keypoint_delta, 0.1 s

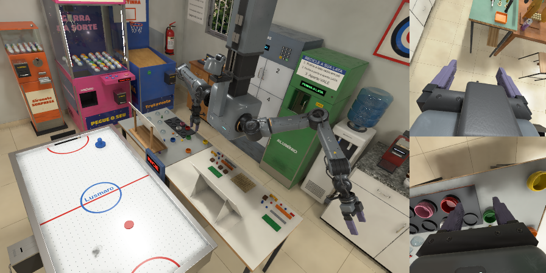R 59 1244 1785, 0 100 0, 64 0 -77, 66. L 814 869 611, 48 71 -52, -74 0 -68, 94. Base. Camera 1322, 8 60 80, 99 -13 0

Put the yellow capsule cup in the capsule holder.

R535501465499500500499499499 L500500500 B500500500
